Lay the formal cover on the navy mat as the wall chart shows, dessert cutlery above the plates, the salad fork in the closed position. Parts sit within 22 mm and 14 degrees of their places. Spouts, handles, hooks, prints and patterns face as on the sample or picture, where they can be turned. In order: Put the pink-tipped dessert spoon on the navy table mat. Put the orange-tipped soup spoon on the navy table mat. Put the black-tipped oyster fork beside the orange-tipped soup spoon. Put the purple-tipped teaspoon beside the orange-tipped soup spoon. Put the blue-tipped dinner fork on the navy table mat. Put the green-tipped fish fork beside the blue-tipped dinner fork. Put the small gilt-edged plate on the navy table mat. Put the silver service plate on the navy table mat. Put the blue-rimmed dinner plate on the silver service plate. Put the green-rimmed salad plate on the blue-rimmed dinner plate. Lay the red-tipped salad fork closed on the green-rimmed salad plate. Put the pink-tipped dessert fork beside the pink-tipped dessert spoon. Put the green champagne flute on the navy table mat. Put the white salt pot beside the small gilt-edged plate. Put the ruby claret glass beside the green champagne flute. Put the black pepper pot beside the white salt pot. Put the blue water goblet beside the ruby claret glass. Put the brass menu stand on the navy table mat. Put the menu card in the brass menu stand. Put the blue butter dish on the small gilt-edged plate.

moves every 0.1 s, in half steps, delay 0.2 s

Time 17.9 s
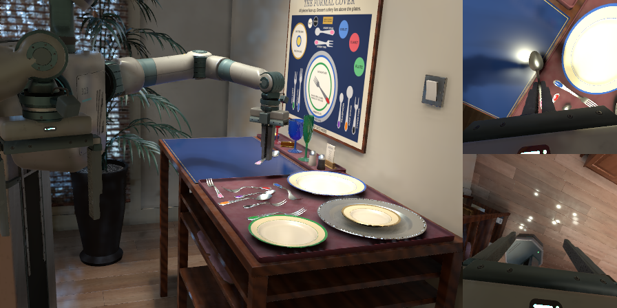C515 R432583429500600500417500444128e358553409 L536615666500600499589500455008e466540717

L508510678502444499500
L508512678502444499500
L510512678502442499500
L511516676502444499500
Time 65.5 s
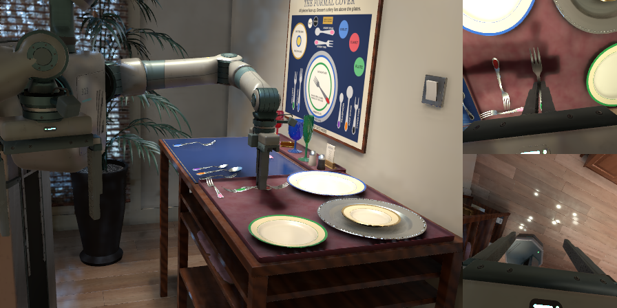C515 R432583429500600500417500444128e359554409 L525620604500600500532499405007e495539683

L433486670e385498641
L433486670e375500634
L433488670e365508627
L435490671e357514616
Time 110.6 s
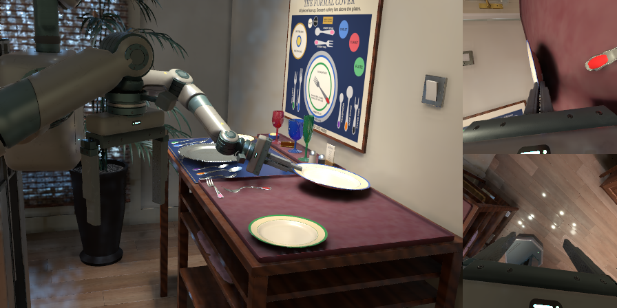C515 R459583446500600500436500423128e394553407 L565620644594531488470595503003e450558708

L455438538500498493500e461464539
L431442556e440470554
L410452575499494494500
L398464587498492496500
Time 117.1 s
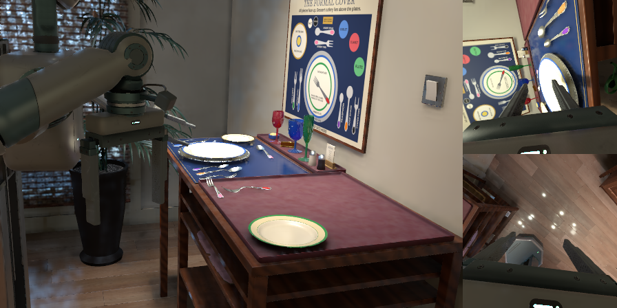C515 R459583446500600500436500424128e394553407 L470609709592535515466594494064e339550733

L635496370500536500500
L631498365499536502500
L625500359500538500500e679508505
L616500351500538500500e677504494
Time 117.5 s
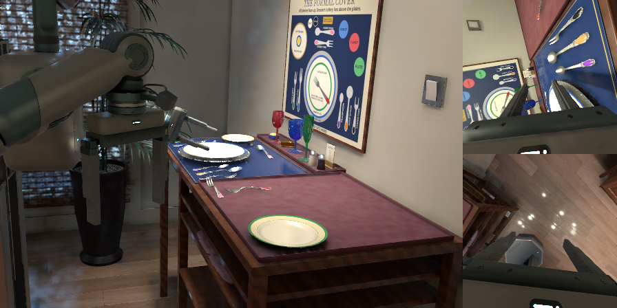C515 R459583446500600500436500423128e394553407 L492608688594535498465594501064e368553739

L607498345500538500500e674498483
L594498337499538502500e670496470
L583500332501538503500
L568500325502538501500
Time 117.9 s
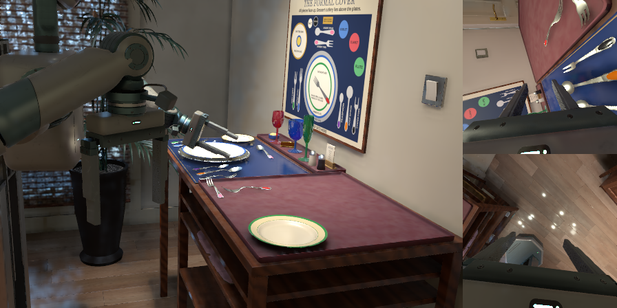C515 R459583446500600500436500423128e394553407 L510608664591536479465593508064e396553737

L554500321500538500500
L537500315500538500500e645500436
L523500314500538500500
L508500311500538500500
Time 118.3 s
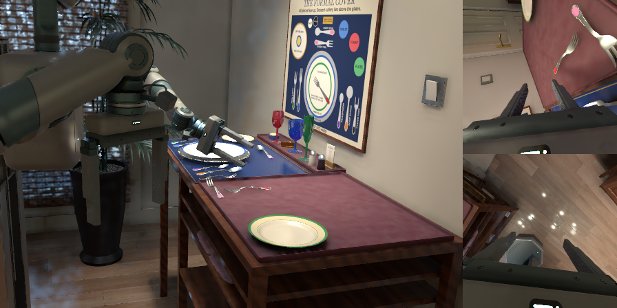C515 R459583446500600500436500423128e394553407 L521609636585536461467593515064e420554729

L498498312500538500500
L489500311500536500500e622500409
L485502311502534501500e620500401
L486506313502530501500e617504390
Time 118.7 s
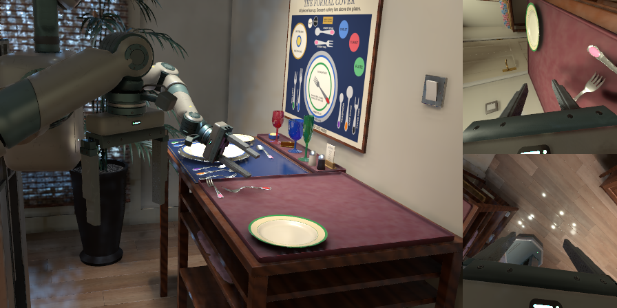C515 R459583446500600500436500424128e394553407 L522609606575537445471593522064e440554716

L488510317502526501500e612512379
L491516327499518502500e602522375
L496520346500512500500e589526379
L501522382e565530401
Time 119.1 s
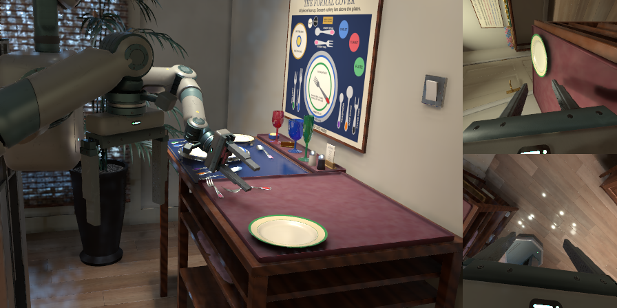C515 R459583446500600500436500424128e394553407 L521611577565538434473593527064e458555698

L504522422498504499500e541526431
L502516459e521522459
Le510510480
L499502494500500500500
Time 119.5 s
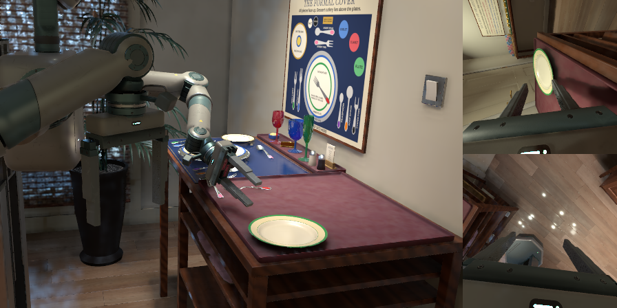C515 R459583446500600500436500423128e394553407 L521615561563537432474593527064e467559685

hold
hold
hold
hold
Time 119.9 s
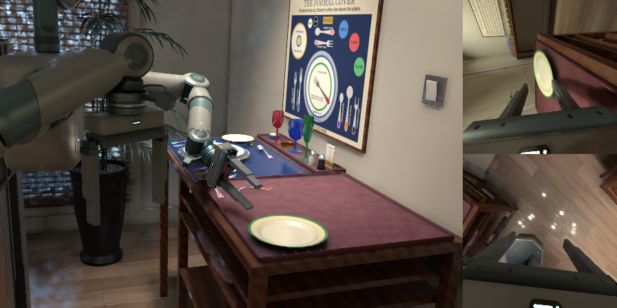C515 R459583446500600500436500423128e394553407 L521615560563537432474593527064e468559684

hold
L498498503
L498500506
hold
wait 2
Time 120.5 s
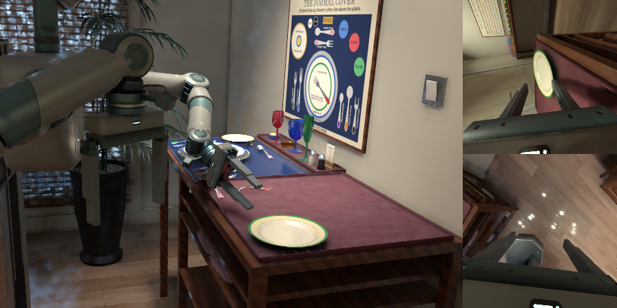C515 R459583446500600500436500423128e394553407 L521615560563538432474593527064e467560685

hold
L500504500
L501512498
L506528494
L514538490
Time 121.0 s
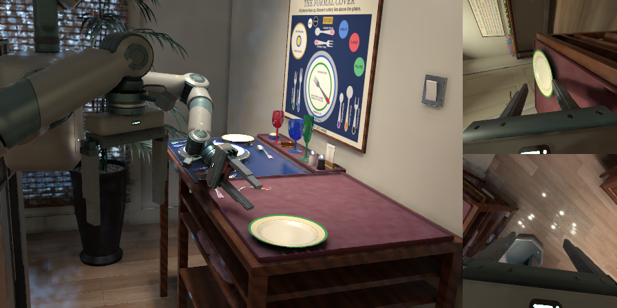C515 R459583446500600500436500423128e394553407 L522616560563538432474593527064e467560684

L523538482
L532530473
L532518468
L530508467
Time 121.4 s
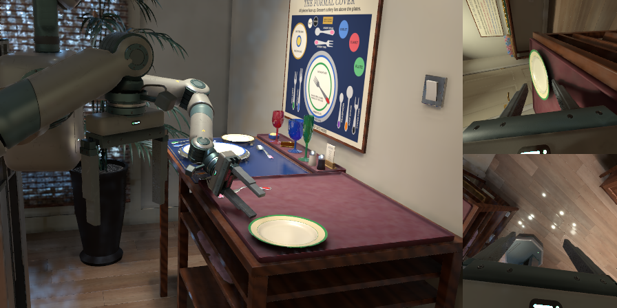C515 R459583446500600500436500424128e394553407 L525622558563538432474593527064e468566681

L523502474
L516500482
L511498490
L503498495
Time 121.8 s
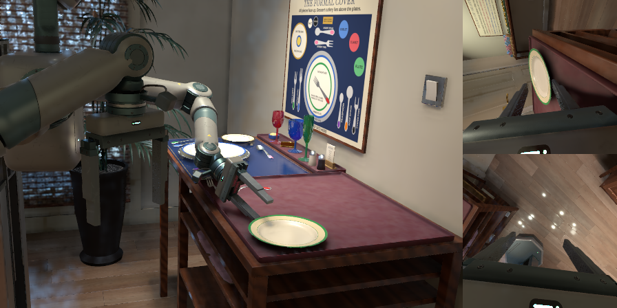C515 R459583446500600500436500424128e394553407 L530624553563538432474593527064e471567676

hold
hold
hold
L499498502500500500460
L499498502500500500460
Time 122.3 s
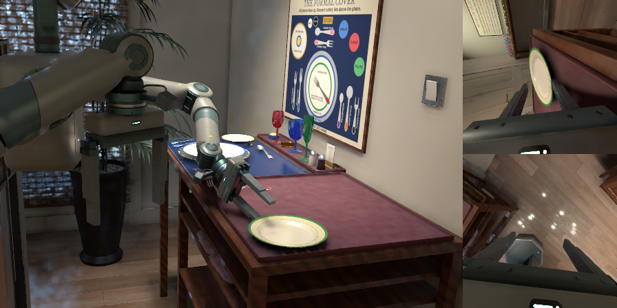C515 R459583446500600500436500423128e394553407 L530624552563538432474593527064e471567675

L499498502500500500460
hold
hold
L496496502
L496496502500500500466
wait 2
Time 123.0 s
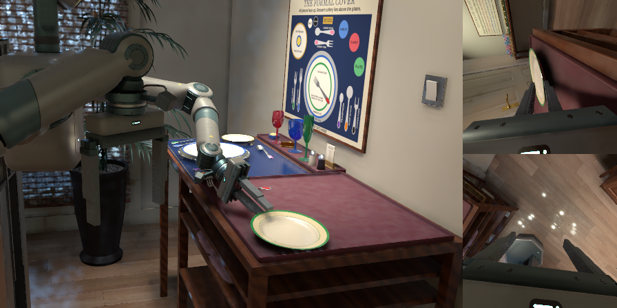C515 R459583446500600500436500423128e394553407 L530624552563538432474593527024e471567675

hold
hold
hold
hold
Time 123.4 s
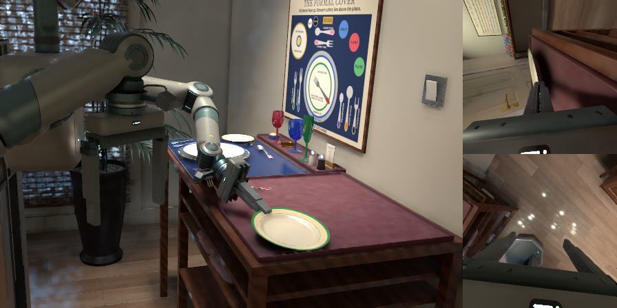C515 R459583446500600500436500423128e394553407 L530624552563539433473592528003e471566675

hold
L497494501
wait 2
L499484502
L498472503
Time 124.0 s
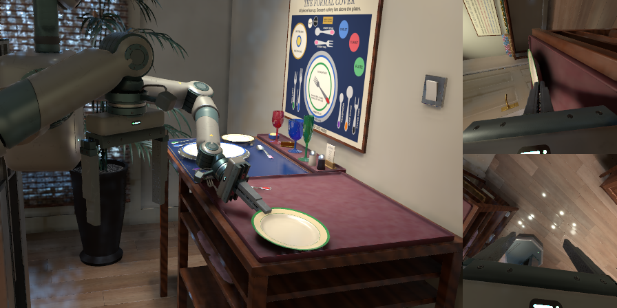C515 R459583446500600500436500423128e394553407 L530624552563539433473592528003e471566675

L499454513
L495442530
L493438564497498498500
L490440598498494496500e460452586
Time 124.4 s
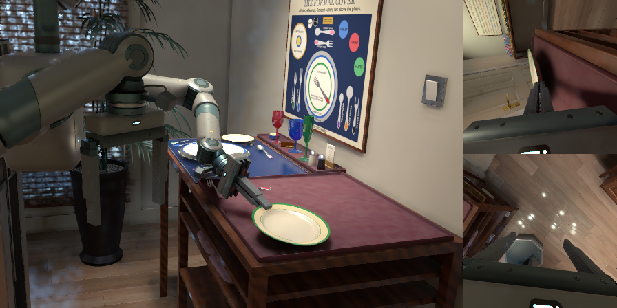C515 R459583446500600500436500423128e394553407 L530619554563539433473592528003e471561677

L488450627497490498500
L487462643497486498500
L489472652497482498500
L490480654499478497500
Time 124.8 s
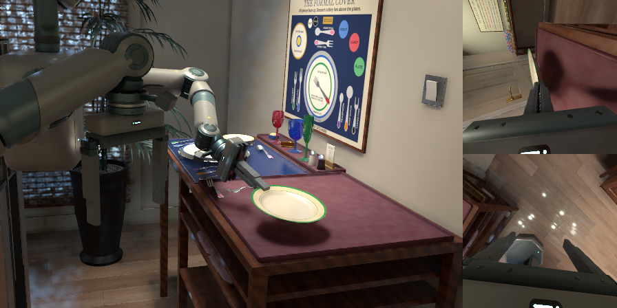C515 R459583446500600500436500423128e394553407 L529611571566538435472592527003e464554691

L490486654499474497500e416492599
L489490656498472499500e416490589
L488492658498470499500e412494584
L485492658498470499500e403504583
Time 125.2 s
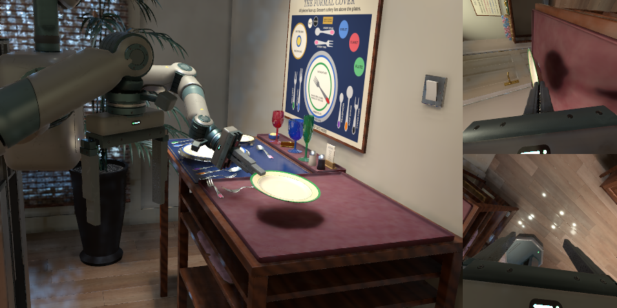C515 R459583446500600500436500424128e394553407 L527609595574538444469592523003e451552707

L480494658498470499500e399504581
Re503500499 L473496658498470499500e393506576
L469496658499470497500
L464492655499470497500
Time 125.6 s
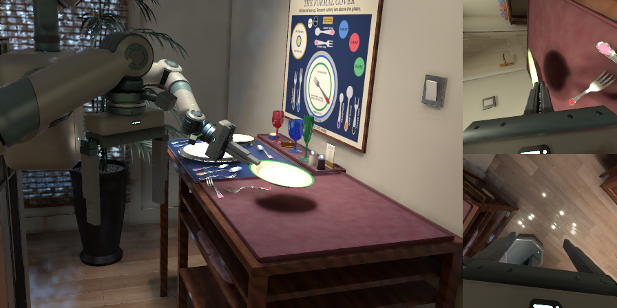C515 R459583446500600500436500424128e394554407 L525608621582538457466592517003e435551720

L459494654501468498500
L453494653500468500500
L447494651498470499500e378496546
L444494649499470497500e374500541
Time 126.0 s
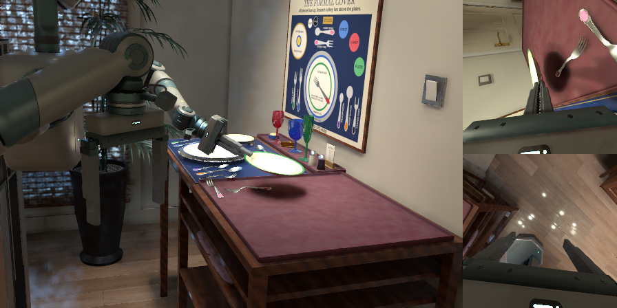C515 R459583446500600500436500423128e394553407 L519608645588539472463592512003e417552731

L437494647499470497500e372500535
L432496644501468498500
L426494643498468499500
L421494639498470499500
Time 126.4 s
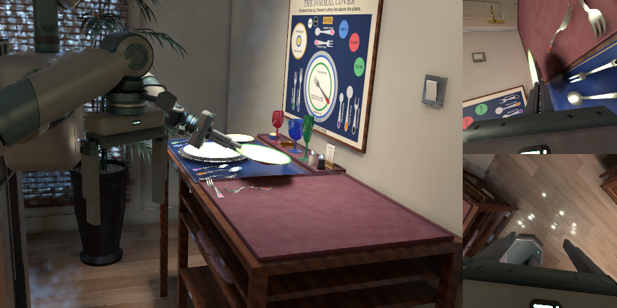C515 R459583446500600500436500423128e394553407 L510608669591539487461592505003e396551737

L416494636499470497500
L413496634501470498500
L410498630501470498500
L410498630501472498500
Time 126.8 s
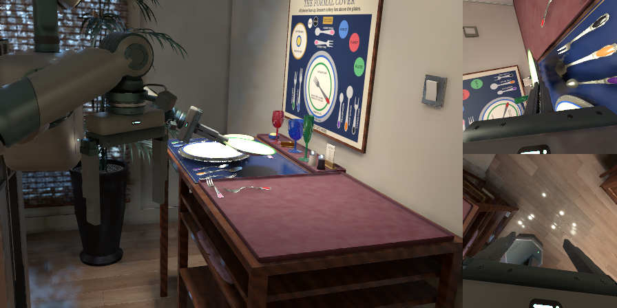C515 R459583446500600500436500423128e394553407 L497607690592539502461592498003e373552739

L410502630501474498500
L409508629501478498500e366502472
L411516626501482498500e374504467
L416524617501486498500e389508465
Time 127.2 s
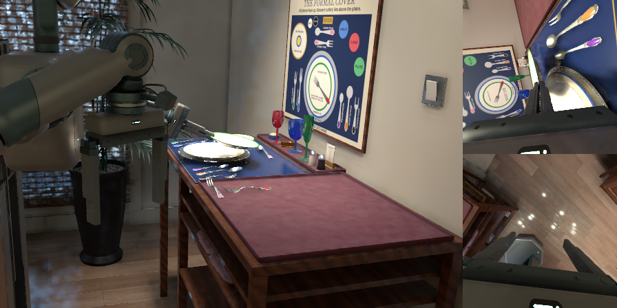C515 R459583446500600500436500423128e394553407 L483608711590540516461592493003e351551737

L429536597501488498500e414510472
L444544573e443514478
L464546546e470516488
L480542525e487518494
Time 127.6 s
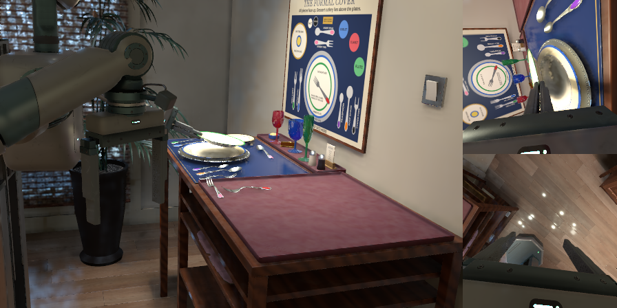C515 R459583446500600500436500424128e394553407 L472614728589539522462592491003e336553732

L489534510
L496522502
hold
hold
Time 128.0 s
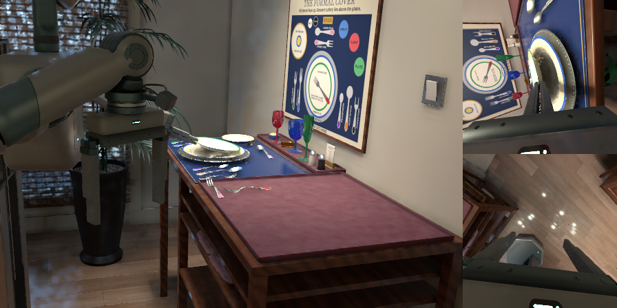C515 R459583446500600500436500424128e394553407 L469620731589540522461592490003e335555731

hold
hold
L498496499500500496500
hold
L497496501501500498540
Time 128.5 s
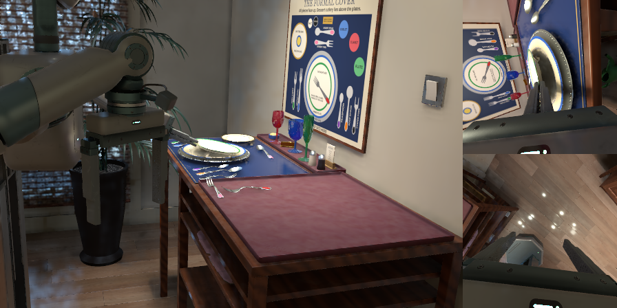C515 R459583446500600500436500423128e394553407 L469621731589540522461592490003e336555732

L497496501500500500540
L497496498500500500539
hold
L498498499
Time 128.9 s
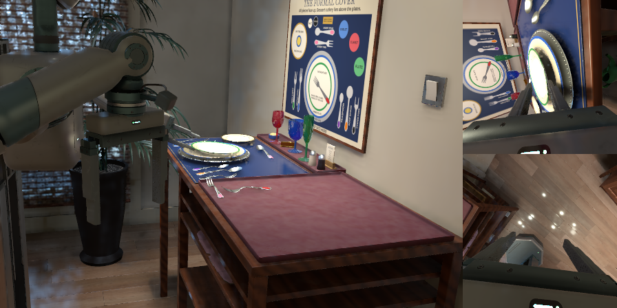C515 R459583446500600500436500423128e394553407 L469621731589539522462592490051e335555732

hold
hold
hold
hold
hold
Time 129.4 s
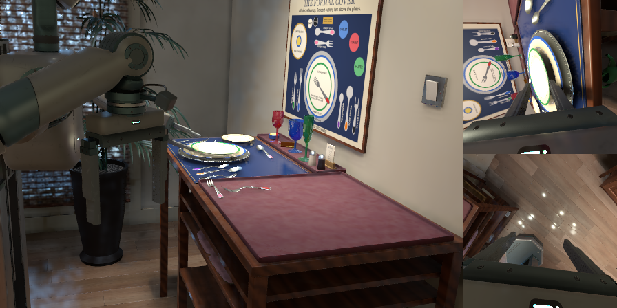C515 R459583446500600500436500423128e394553407 L469621731589539522462592490051e335555732

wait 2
L489496498
L477494495
L459490490
L439484485
L446470480
L471454479500498500500
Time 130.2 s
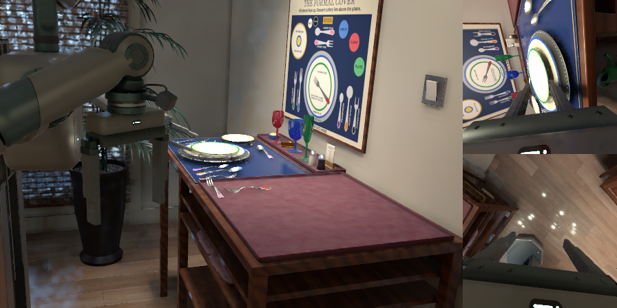C515 R459583446500600500436500424128e394553407 L465620730589539522462592490051e330555729

L520444475500494504500
L574446466498484511500
L609460458494474517500
L625480451488462526500
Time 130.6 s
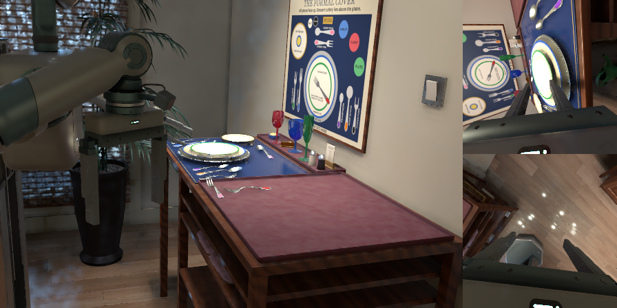C515 R459583446500600500436500424128e394553407 L464612726588541525461591489051e331550730

L624494450485454531500
L619502450482448536500
L614506451479444537500
L611508445476440537500e782486473
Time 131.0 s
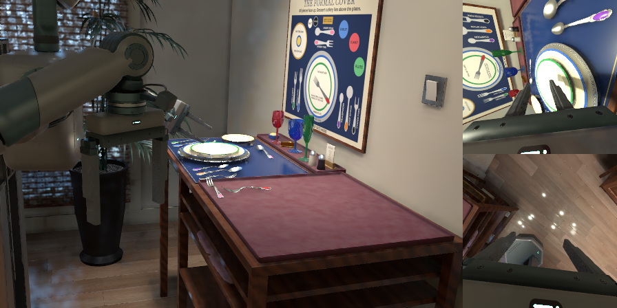C515 R459583446500600500436500423128e394553407 L485610719573555539452583472051e367551739

L611506433473436535500
L610506416469434535500
L606504399464432531500
L593506379458430528500
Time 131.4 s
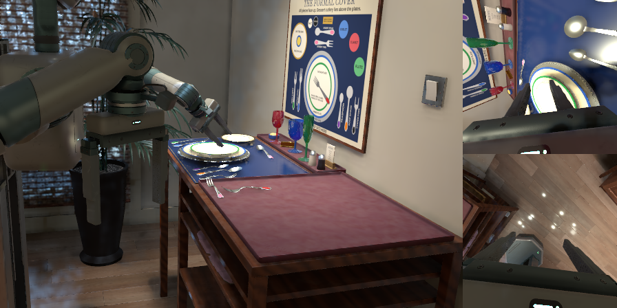C515 R459583446500600500436500423128e394553407 L503612710545574550451567444051e410549733

L579506361456430524500
L561508344455430519500e654504387
L542508333453432515500
L525506326451432509500
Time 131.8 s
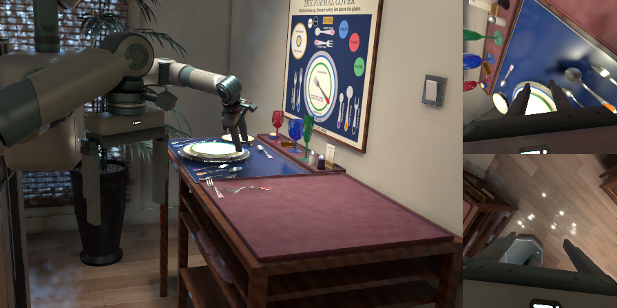C515 R459583446500600500436500423128e394553407 L517613690515589542470545416051e442548716

L508504323450432504500
L500506320451434500500e556530438
L496510315454438497500e543534447
L495516321463448495500e541534446
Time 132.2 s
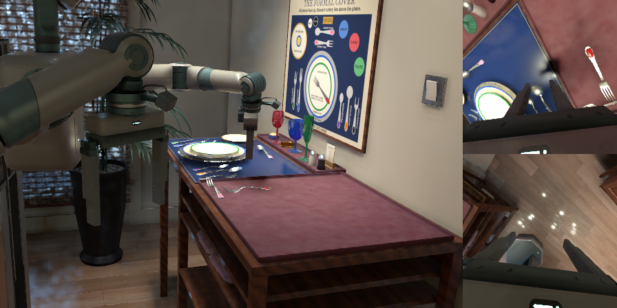C515 R459583446500600500436500424128e394553407 L521614662500598520504520402051e455552703

L494524333472460496500e541536443
L496530367482474495500
L496534410
L496528450
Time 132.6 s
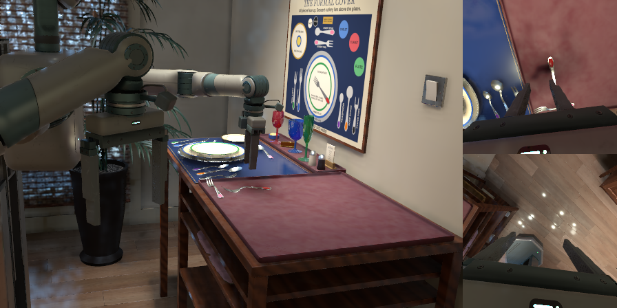C515 R459583446500600500436500424128e394553407 L520618635499600503528503404051e462557694

hold
hold
L498500499498500499500
hold
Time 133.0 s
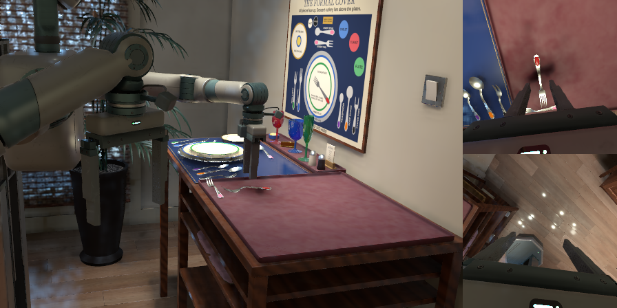C515 R459583446500600500436500423128e394553407 L520621629500600501531501405051e463560691

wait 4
L498500503
hold
hold
L497500501
hold
hold
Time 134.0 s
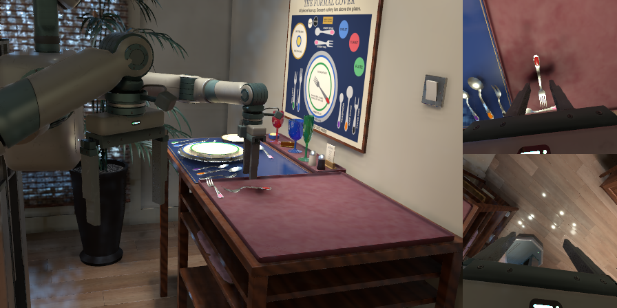C515 R459583446500600500436500423128e394553407 L520622629500600500531500405051e463560692

hold
L497508501500500500477
L496520502
L496536502500498500500
L496546502
L496546502
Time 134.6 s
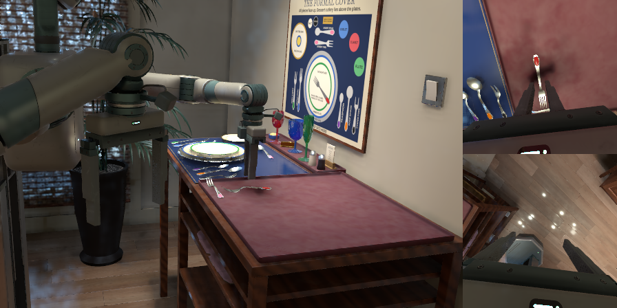C515 R459583446500600500436500423128e394553407 L520623629500600500531500405028e463561691

L497540501
L497530501
L497522501
hold
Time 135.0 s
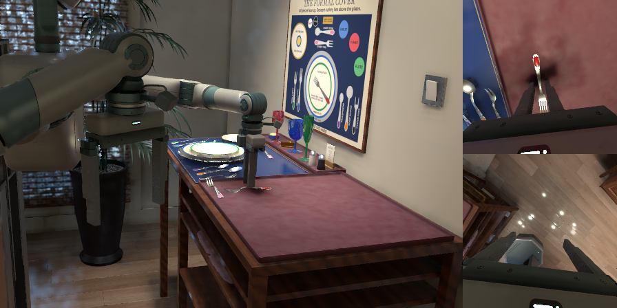C515 R459583446500600500436500423128e394553407 L520631629500600500532500405028e462566691

hold
hold
hold
L499500502500500500472
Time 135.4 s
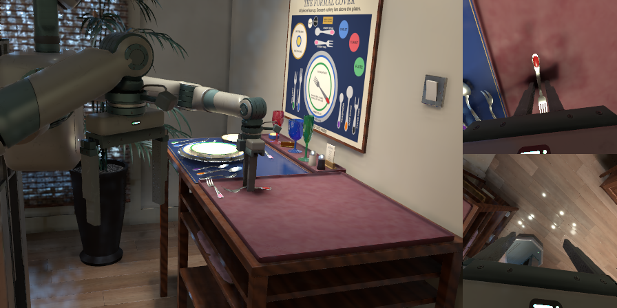C515 R459583446500600500436500423128e394553407 L520633629500600500532500405028e462566691

hold
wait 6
L497496501
L496484502
L497470505
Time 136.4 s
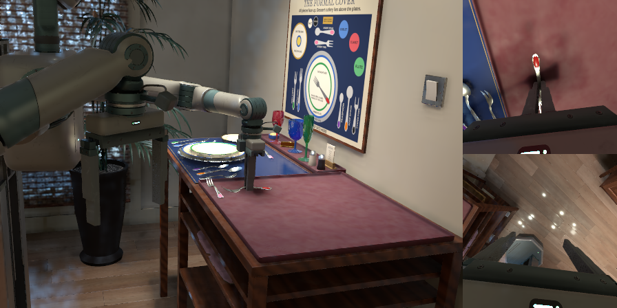C515 R459583446500600500436500423128e394553407 L520633629500600500532500405007e462567691

L489450524498504499500
L482436548498512499500
L471436583498528499500e460460563
L464442610501546498500e439462582
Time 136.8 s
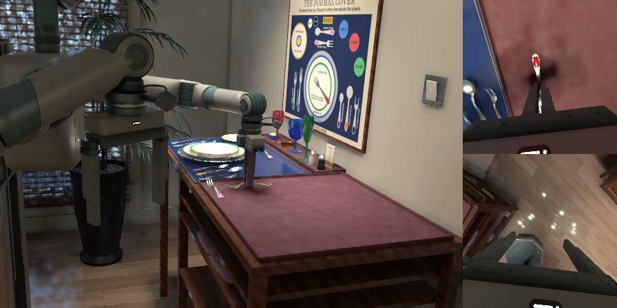C515 R459583446500600500436500423128e394553407 L519627631500600500530500405007e461564694

L461456622502562497500e429470585
L459466621500572496500e423474584
L459476616500578496500
L461480615499580497500
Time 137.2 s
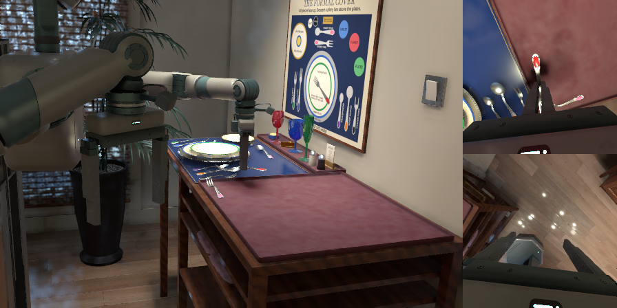C515 R459583446500600500436500423128e394553407 L513619649502600500501500400007e450558707

L462484613499582497500
L461488615498582496500
L461490615498584496500
L459490614498582496500
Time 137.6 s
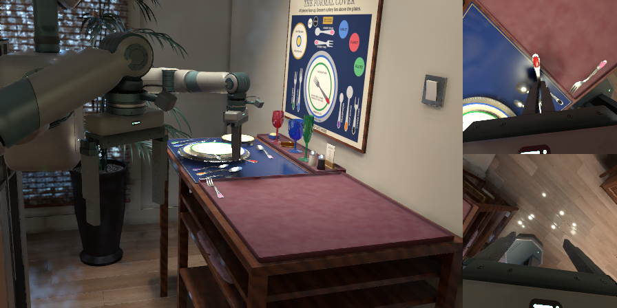C515 R459583446500600500436500424128e394553407 L508617667504600498458499409007e437556719

L460490612498582496500
L460492612498582496500
L460494612498584496500e427490537
L460496612497584498500e426488534
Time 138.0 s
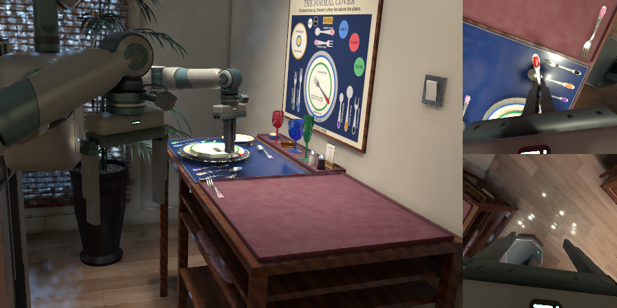C515 R459583446500600500436500423128e394553407 L502616685504600494422499437007e423555727

L459498614497582498500
L458500615497582498500
L456506619496580500500
L455512623496576500500
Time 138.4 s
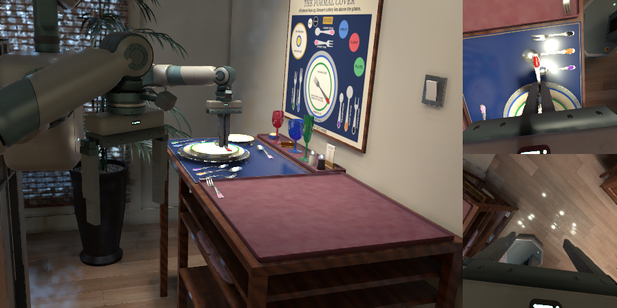C515 R459583446500600500436500423128e394553407 L495615703502600491403500477007e413554732

L456522619496562500500
L459532609498548499500
L469542582500530500500
L480548554
